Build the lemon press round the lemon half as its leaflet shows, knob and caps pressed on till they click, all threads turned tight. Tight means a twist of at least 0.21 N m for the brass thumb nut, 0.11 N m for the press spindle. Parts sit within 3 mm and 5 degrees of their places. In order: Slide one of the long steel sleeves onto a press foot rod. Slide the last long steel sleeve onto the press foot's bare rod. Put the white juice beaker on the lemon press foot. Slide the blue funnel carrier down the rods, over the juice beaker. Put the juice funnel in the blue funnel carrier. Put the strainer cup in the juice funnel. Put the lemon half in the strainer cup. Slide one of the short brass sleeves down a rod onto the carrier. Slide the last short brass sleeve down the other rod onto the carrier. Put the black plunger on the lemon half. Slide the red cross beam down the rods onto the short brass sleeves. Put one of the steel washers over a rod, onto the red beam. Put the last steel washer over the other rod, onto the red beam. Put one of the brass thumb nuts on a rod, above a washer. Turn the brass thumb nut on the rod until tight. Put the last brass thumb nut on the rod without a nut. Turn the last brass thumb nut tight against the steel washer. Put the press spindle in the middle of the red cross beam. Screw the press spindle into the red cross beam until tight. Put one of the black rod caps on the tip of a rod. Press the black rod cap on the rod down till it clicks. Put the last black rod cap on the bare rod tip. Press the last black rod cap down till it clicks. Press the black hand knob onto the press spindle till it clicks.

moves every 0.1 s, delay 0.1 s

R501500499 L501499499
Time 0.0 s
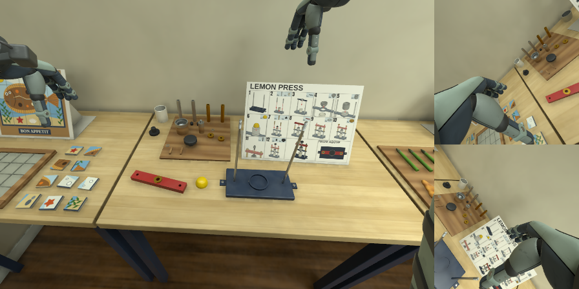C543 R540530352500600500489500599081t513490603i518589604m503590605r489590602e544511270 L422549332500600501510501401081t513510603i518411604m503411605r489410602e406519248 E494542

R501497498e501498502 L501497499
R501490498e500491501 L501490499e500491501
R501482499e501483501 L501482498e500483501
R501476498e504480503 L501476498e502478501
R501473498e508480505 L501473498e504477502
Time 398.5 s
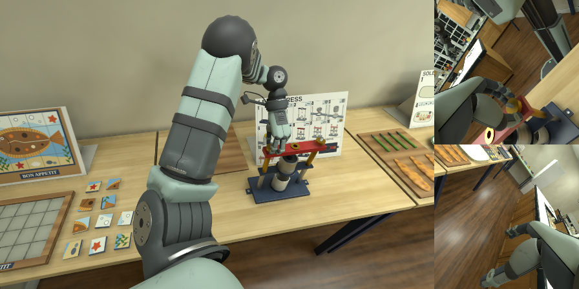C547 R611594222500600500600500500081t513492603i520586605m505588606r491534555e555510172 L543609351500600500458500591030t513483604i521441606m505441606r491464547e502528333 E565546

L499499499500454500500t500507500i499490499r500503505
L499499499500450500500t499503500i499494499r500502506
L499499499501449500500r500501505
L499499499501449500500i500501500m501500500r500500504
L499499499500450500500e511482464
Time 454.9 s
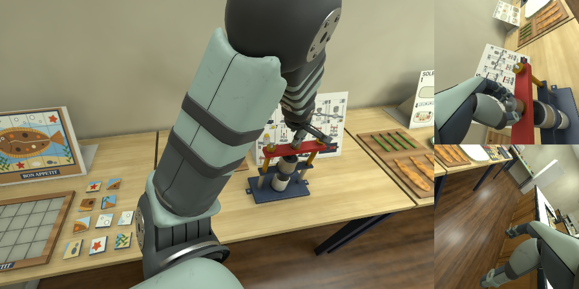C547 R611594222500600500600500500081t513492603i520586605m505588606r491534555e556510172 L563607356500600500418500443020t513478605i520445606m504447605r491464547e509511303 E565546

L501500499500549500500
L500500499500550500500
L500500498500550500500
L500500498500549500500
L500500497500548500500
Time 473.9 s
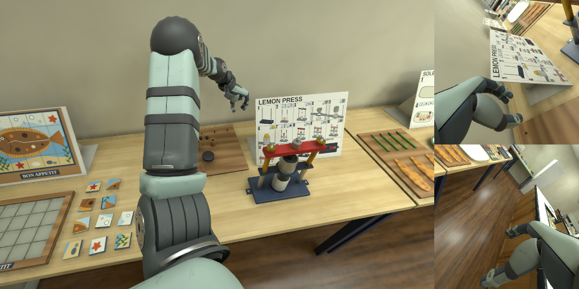C547 R611594222500600500600500500081t513492603i520586605m505588606r491534555e556510172 L517616411500600500417500444030t512482604i519440605m505440605r491466555e480534341 E565546

L470525519501482500500
L469530517500482500500
L469535515500482500500
L470538514501482500500
L470540512501482500500
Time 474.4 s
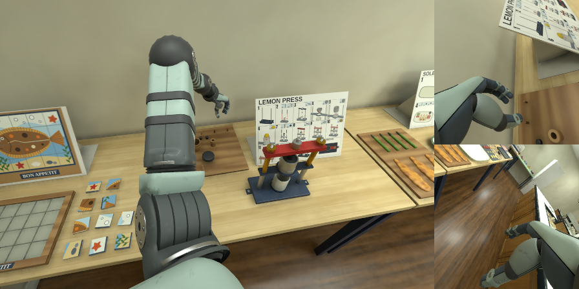C547 R612594222500600500600500500081t513492603i520586605m505588606r491534555e556510172 L502632421500600500438500421030t512482604i519440605m505440605r491466555e476545347 E565546

L470541511501482500500
L472541510500484500500
L476538508500486501500
L485529504501491501500
L494519501
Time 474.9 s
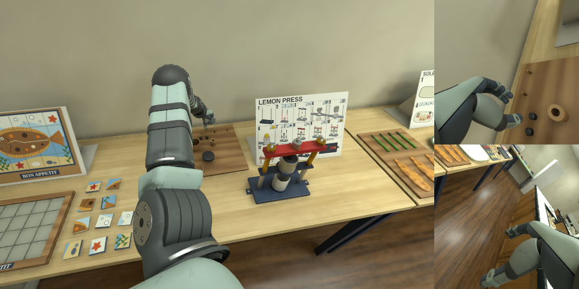C547 R612594222500600500600500500081t513492603i520586605m505588606r491534555e556510171 L488655427500600499465499406030t512482604i519440605m505440605r491466555e472561352 E565546

L499508499
L500501498
hold
hold
hold
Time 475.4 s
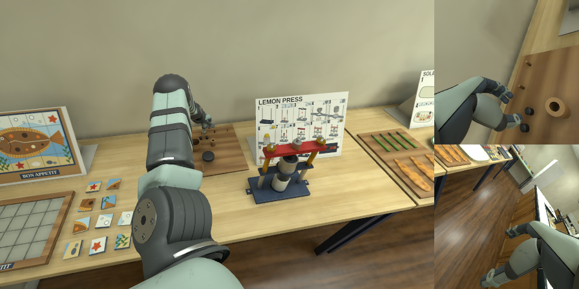C547 R612594222500600500600500500081t513492603i520586605m505588606r491534555e556510172 L487659427500600500466500406030t512482604i519440605m505440605r491466555e472563353 E565546

hold
L500498498
L501497497
hold
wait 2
L499505498
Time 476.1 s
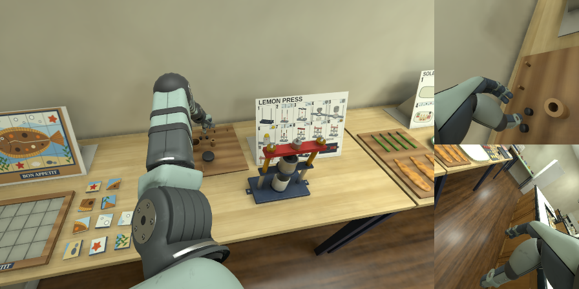C547 R612594222500600500600500500081t513492603i520586605m505588606r491534555e556510172 L487658427500600500466500406030t512482604i519440605m505440605r491466555e472562353 E565546

L500512498
L500519498
L500522498500500499500t500498500i500501500m500502500
L499519498t500499500i500499500m501500500
L498513498t501495499i500502500m500502499
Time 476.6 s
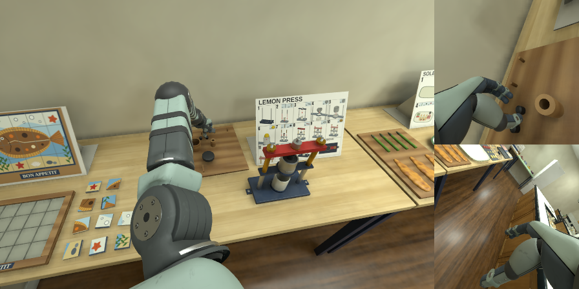C547 R612594222500600500600500500081t513492603i520586605m505588606r491534555e556510172 L488669427500600500465500406028t513481604i519440605m505441605r491466555e471572353 E565546

L499506498t500499500i500501500m500501500e496509500
Li500499500m499500500
Lt500496500i500501500m500502500
Lt500499500m500501500
Lt500496500i500504500m500504500
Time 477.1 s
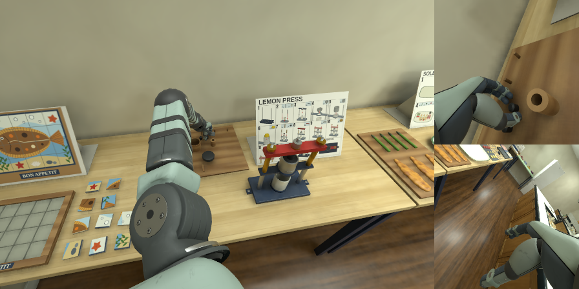C547 R612593222500600500600500500081t513492603i520586605m505588606r491534555e556510172 L488670427500600500465500406023t513478604i519441605m505442605r491466555e470573354 E565546

Lt500496500i500504500m500504500
Li500504500m500504500
Lt500496500i500504500m500504500
Lt500496500i500504500m500504500
Li500504500m500504500
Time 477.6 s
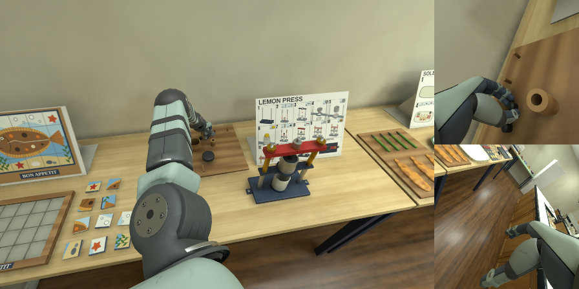C547 R612593222500600500600500500081t513492603i520586605m505588606r491534555e556510172 L488670427500600500465500406013t513473604i519447605m505448605r491466555e470573353 E565546

Lt500496500i500504500m500504500
Lt500501500i500504500m500499500
Li500505500m500499500
Lt500497499i500500499m500501499
Lt500491498i500501499m500504499r500500499
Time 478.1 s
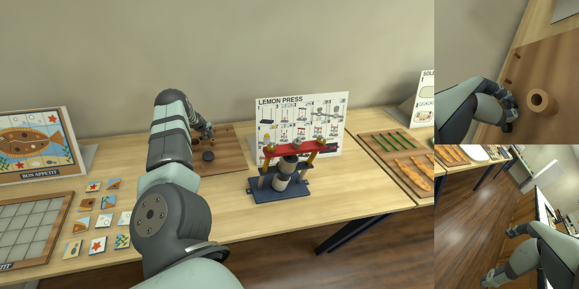C547 R612593222500600500600500500081t513492603i520586605m505588606r491534555e556510172 L488670427500600500465500406011t513473605i520451606m505448605r491466555e470573354 E565546

Lr500500497
Lt500493498
Li499503499m500505498
Lt501493498i499504499r500500498
Lr500500498
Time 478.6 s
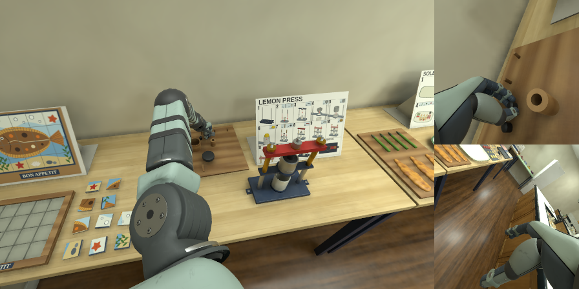C547 R612593222500600500600500500081t513492603i520586605m505588606r491534555e556510172 L488670427500600500465500406008t513471604i520450605m505449605r491466552e470573354 E565546

L499497498t501492498r500500498
L500491498r500500498
L501483497500499500500m500505498r500499498
L504471492500495500500t500491497r500499498e512468498
L507459488500492500500r500499498e518455495
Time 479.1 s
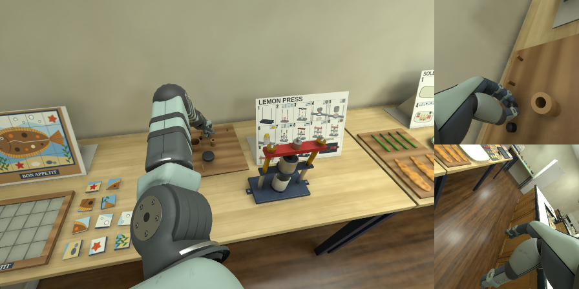C547 R612594222501600500600499500081t513492603i520586605m505588606r491534555e556510171 L489664425501600500468500405008t513471604i520450605m505450605r491465549e472565353 E565546

L509452485500490500500t500490497i499504499m500506498
L508450482500488500500t500489496i499505498r500499499
L509449482500488500500r500499499
L510450481500488500500m499507497
L513452479500487500500
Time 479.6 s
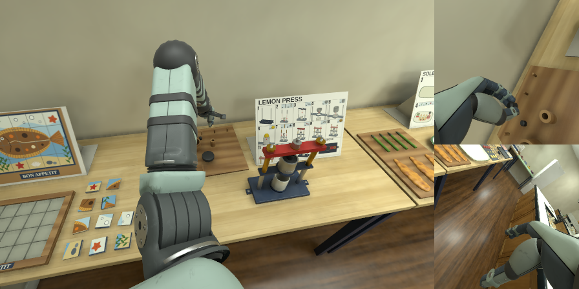C547 R612594222500600500600500500081t513492603i520586605m505588606r491534555e556510172 L493637417501600501490501401008t513470604i519450605m506449606r491464547e480538344 E565546

L518455476499487500500e526463471
L522458473499487500500e531467469
L525461470500487501500e528471468
L528466468500487501500
L529470466499486500500
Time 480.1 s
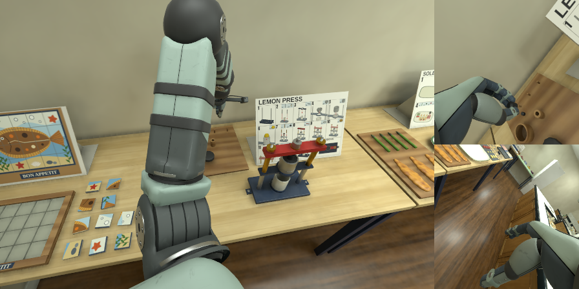C547 R611594222500600500600500500081t513492603i520586605m505588606r491534555e555510172 L506615402500600501515501401008t513470604i519450605m505450605r491464547e493520326 E565546

L531474465499486500500
L533477464500487500500
L534479463500487500500
L534479463499487500500
L533480462499488500500
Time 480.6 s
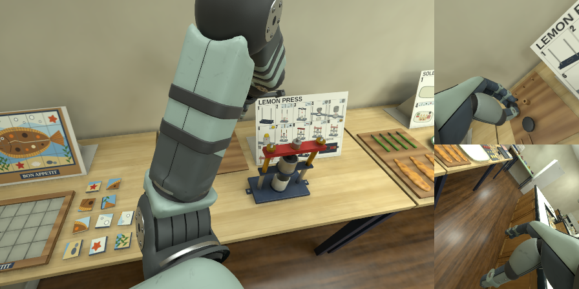C547 R611594222500600500600500500081t513492603i520586605m505588606r491534555e555510172 L525601380500600500542500409008t513470604i519450605m505450605r491464547e506513308 E565546

L531482461500488500500
L528487458500488500500
L524493454499488500500
L520498455499489500500
L516502460500491500500
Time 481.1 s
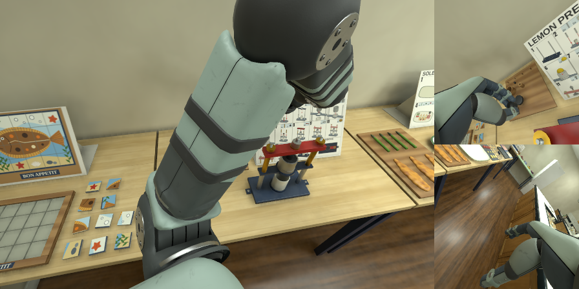C547 R611594222500600500600500500081t513492603i520586605m505588606r491534555e555510172 L538596359500600500560500420007t513470604i519450605m505450605r491464547e514512292 E565546

L509508474500495500500
L503512489499498499500
L500509497
hold
hold
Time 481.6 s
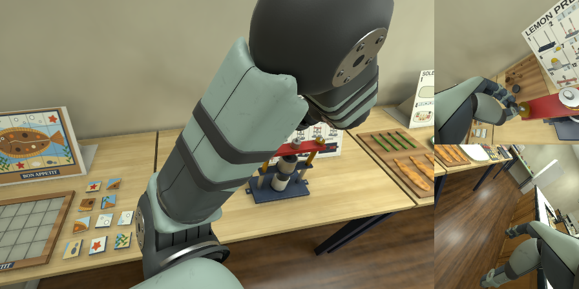C547 R611594222500600500600500500081t513492603i520586605m505588606r491534555e555510172 L541600351501600500564500423007t513470604i519450605m505450605r491464547e516512290 E565546

hold
Lt501490497i500504499m500507496
hold
L498500501
hold
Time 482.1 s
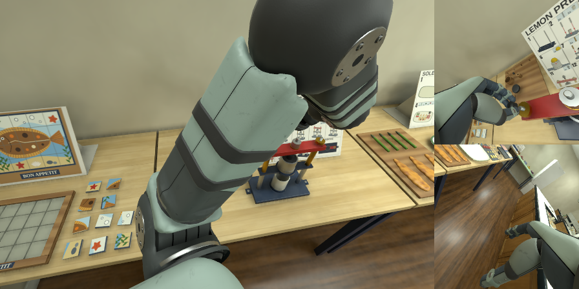C547 R611594222500600500600500500081t513492603i520586605m505588606r491534555e555510172 L541600352501600500564499423007t514471604i520451605m505450604r491464547e516512291 E565546

hold
hold
hold
L501502499502500503500
L503504498503500506500
L502504498
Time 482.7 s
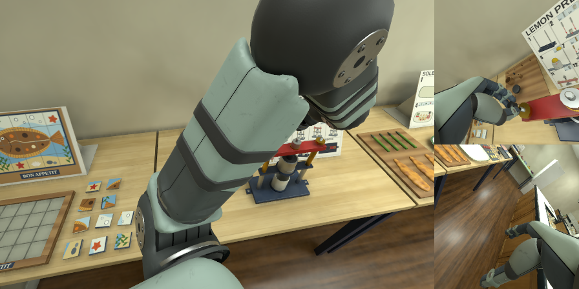C547 R611594222500600500600500500081t513492603i520586605m505588606r491534555e556510172 L542601352497600502564503423008t514471604i520451605m505450604r491464547e520514289 E565546

L500502499
L498501500
L498500500
hold
hold
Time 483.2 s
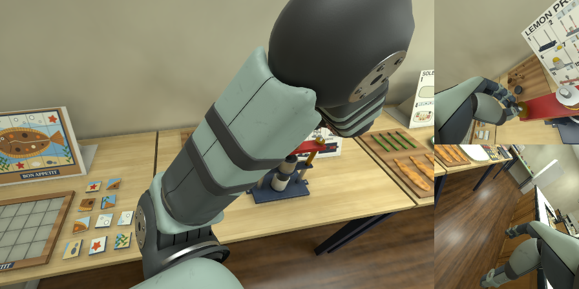C547 R611594222500600500600500500081t513492603i520586605m505588606r491534555e555510172 L542602352495600502564505423008t514471604i520451605m505450604r491464547e520515289 E565546

L500500499
L500500499500500499500
L499501499
L498502499
L498505500
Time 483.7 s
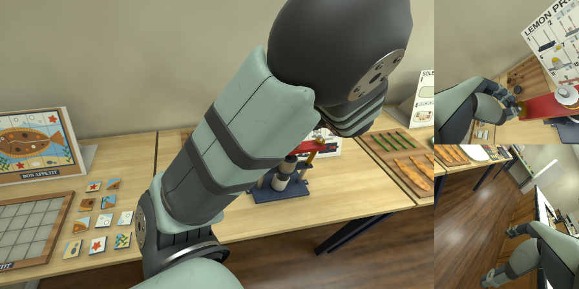C547 R611594222500600500600500500081t513492603i520586605m505588606r491534555e555510172 L542602351496600502564504423008t514471604i520451605m505450604r491464547e520515290 E565546

L499508500
Lt499489497m500506498
L499501499
hold
hold
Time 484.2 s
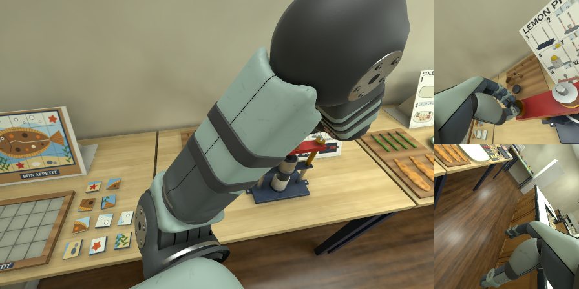C547 R611594222500600500600500500081t513492603i520586605m505588606r491534555e555510172 L542605351496600502564504423008t513470605i520450605m506450605r491464547e521515291 E565546

Lt500492497i499503499m499505497
L499500500t500497499i500501500m500502499
Lt500501500i500499500m500499500
hold
Lt500501500i500499500m500499500
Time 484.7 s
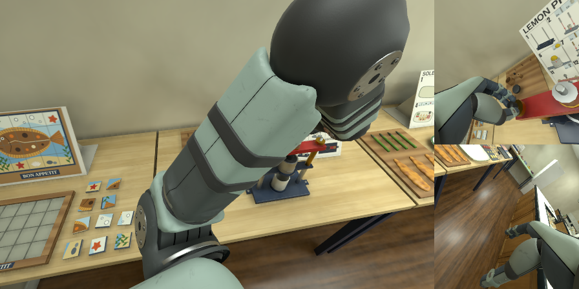C547 R611594222500600500600500500081t513492603i520586605m505588606r491534555e555510172 L542605351496600502564504423010t513472605i520449605m506448605r491464547e521515291 E565546

Lt500501500i500499500m500499500
Lt500503500i500497500m500497500
Lt500506500i500494500m500494500r500501502
Lr500502505
Li500497500m500498500r500502506
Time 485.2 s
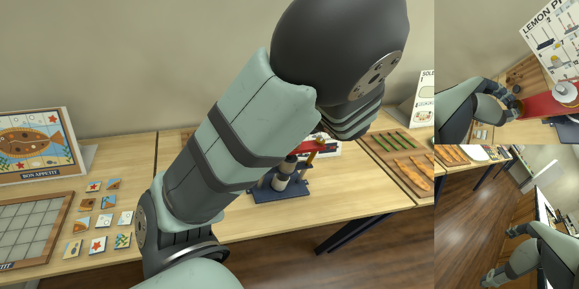C547 R611594222500600500600500500081t513492603i520586605m505588606r491534555e555510172 L542605351496600502564504423020t513476605i520444605m506443605r491465549e521515291 E565546

Lr500501505
Lr500500504
L499497500
L499487500
L497479500r500500501
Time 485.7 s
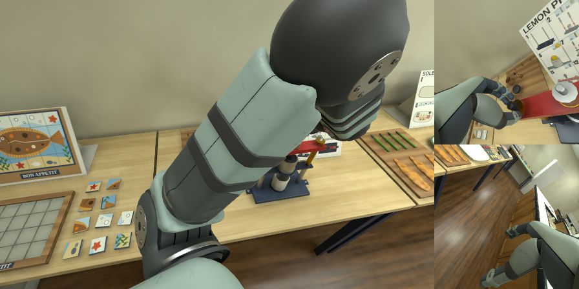C547 R611594222500600500600500500081t513492603i520586605m505588606r491534555e555510172 L542603351496600502564504423022t513478605i520443605m506443605r491466555e520515290 E565546

L491484505
L486494511
L490502509
L496505504
L499507500
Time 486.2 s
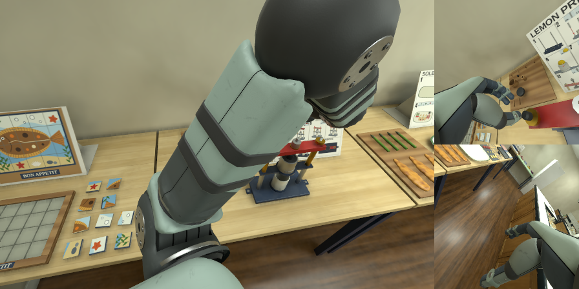C547 R611594222500600500600500500081t513492603i520586605m505588606r491534555e556510172 L539599355496600502564504423022t513478605i520443605m506443605r491466555e518513291 E565546

L499508499
L499508499
L498510499
hold
L499507501
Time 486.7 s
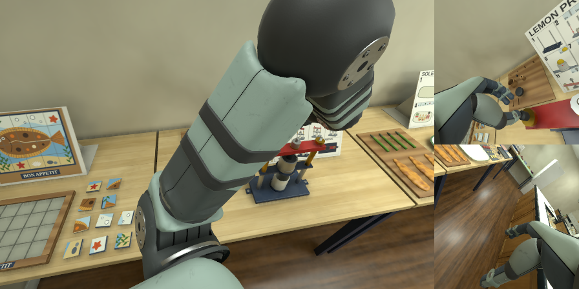C547 R611594223500600500600500500081t513492603i520586605m505588606r491534555e556510174 L539602356497600503564504423020t514476604i520443605m506443605r491466555e519514293 E565546

L499499501t499503501
L499491500t499504501
L505490494
L511497487t500501500
L508509489t500499500
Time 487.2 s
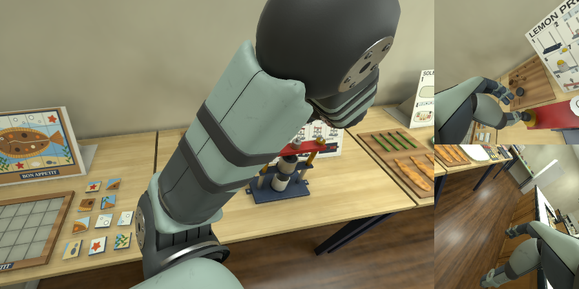C547 R611594222500600500600500500081t513492603i520586605m505588606r491534555e555510172 L540599353496600502564504423023t513479605i520443605m506443605r491466555e519513288 E565546

L502517496
L500514500
hold
hold
Lt500497500i499501500m500502500
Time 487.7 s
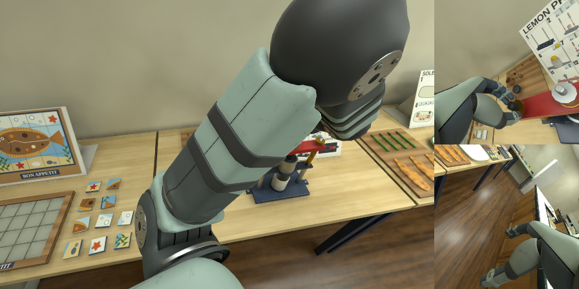C547 R611594222500600500600500500081t513492603i520586605m505588606r491534555e555510172 L542605351496600502564504423022t513478605i520443605m506443605r491466555e521515290 E565546

Lt500494500i499505500m500505500
hold
Lt500494500i500505500m500505500
L499500500t500494500i500505500m500505500
Lt500495500i500505500m499500500
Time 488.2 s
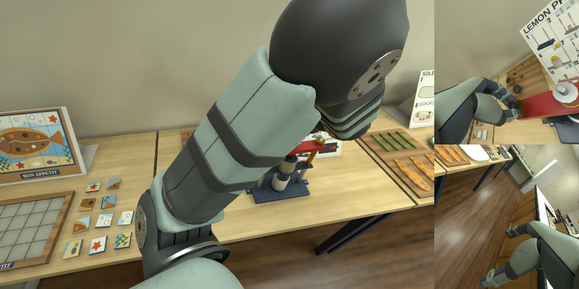C547 R611594222500600500600500500081t513492603i520586605m505588606r491534555e555510172 L542604351496600502564504423010t513472605i520449605m506448606r491466555e521515291 E565546

Lt500498500i500502500m500501500
Lt500493497i500502499m500503498
Lt501489496i499504498m500506498r500500497
Lt501490496
Lt501490497i499505498m499506498
L499498500r500500498
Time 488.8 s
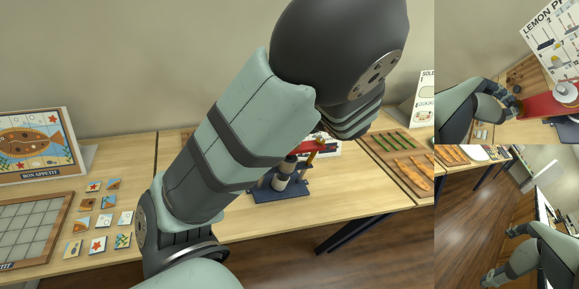C547 R611594222500600500600500500081t513492603i520586605m505588606r491534555e555510172 L542605351496600502564504423008t513470605i520449605m505449606r491466553e521515291 E565546

L499496500r500500498
hold
Lt501489496i499505498m500506497r500500498
Lt501487495i499506498m500507497r500500498
Lt501486495
Lt501489497i499505499m500506498
Lt500497499i500501499m500502499
